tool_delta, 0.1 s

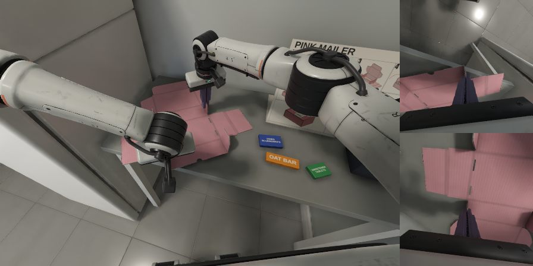R 22 449 526, 2 98 20, -95 8 -31, 2. L -106 450 271, -19 91 37, -95 -7 -31, 2. Base. Head -6 50. Camera 492, 0 77 64, 100 0 0

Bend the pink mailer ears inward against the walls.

R505499496499487501498 L493501499501516501498 B500500500 E500500
